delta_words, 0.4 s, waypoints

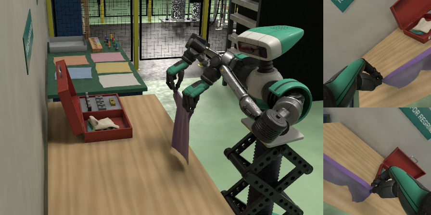R 77 654 1670, 0 100 0, -97 0 -26, 0, tips 15 41 125, 26 50 126, 6 48 124, -10 43 56, -22 42 51. L 135 656 1443, 1 100 0, 96 -1 26, 0, tips 16 -41 125, 24 -51 126, 6 -47 123, -10 -43 56, -22 -42 51. Base. Camera 951, 1 41 91, 100 -2 0

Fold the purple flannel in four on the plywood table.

R left 8 down 20 near 5t505533483i493484492m499487492r500500500l500500500 L left 10 down 19 near 3 tipaway 0t503467484i495517492m498510494r500500500l500500500 B500500500
